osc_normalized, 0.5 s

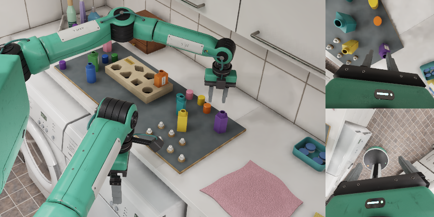R 471 -173 305, 0 0 -100, 0 -100 0, 110. L 770 384 145, -1 0 -100, 100 -3 -1, 39. Base. Camera 572 -866 1101, 0 78 -63, 100 3 3

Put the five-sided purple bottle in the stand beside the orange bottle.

[0.000, -0.003, 0.000, 0.000, 0.000, 0.000, -1.00, 0.134, -0.140, -0.118, -0.001, 0.000, -0.022, 0.29, 0.000, 0.000, 0.000]
